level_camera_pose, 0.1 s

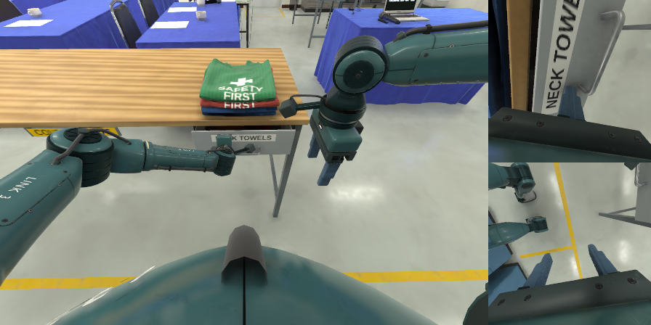R 160 320 278, 1 100 -2, -3 2 100, 69. L -67 507 543, -4 50 86, 2 87 -50, 0. Base. Head 0 48. Camera 1223, 0 74 67, 100 0 0
R540580320501600498497502600069 L483627386496550586502587450000 B500500500 E500500

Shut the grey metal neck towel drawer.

L483627386497550587502587450000
